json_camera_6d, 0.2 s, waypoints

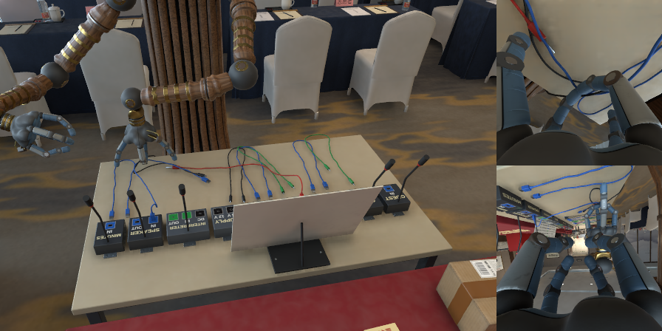R -649 -89 1363, 90 30 32, 28 -95 11, 38, tips 0 -29 179, 29 0 179, 0 29 179, -29 0 178. L -422 -20 1559, 1 80 60, 17 59 -79, 0, tips 0 8 162, 116 0 177, -1 -9 162, -115 0 177. Base. Camera 965, 0 -80 -60
{"right": {"position": [-0.649, -0.089, 1.363], "rotation": [-0.335, 0.007, 0.942, 0.281, -0.954, 0.107], "gripper": 0.038, "thumb": [0.000, -0.029, 0.179], "index": [0.029, 0.000, 0.179], "middle": [0.000, 0.029, 0.179], "ring": [-0.029, 0.000, 0.178]}, "left": {"position": [-0.422, -0.020, 1.559], "rotation": [0.985, -0.110, 0.133, 0.172, 0.593, -0.787], "gripper": 0.000, "thumb": [0.000, 0.008, 0.162], "index": [0.116, 0.000, 0.177], "middle": [-0.001, -0.009, 0.162], "ring": [-0.115, 0.000, 0.177]}, "base": [0.000, 0.000, 0.000]}

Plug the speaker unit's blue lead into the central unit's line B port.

{"right": {"position": [-0.649, -0.089, 1.364], "rotation": [-0.333, 0.012, 0.943, 0.276, -0.955, 0.109], "gripper": 0.038, "thumb": [0.000, -0.029, 0.179], "index": [0.029, 0.000, 0.179], "middle": [0.000, 0.029, 0.179], "ring": [-0.029, 0.000, 0.178]}, "left": {"position": [-0.426, 0.008, 1.581], "rotation": [0.985, -0.104, 0.137, 0.172, 0.588, -0.790], "gripper": 0.000, "thumb": [0.000, 0.009, 0.160], "index": [0.134, 0.000, 0.166], "middle": [0.000, -0.007, 0.158], "ring": [-0.133, 0.000, 0.167]}, "base": [0.000, 0.000, 0.000]}
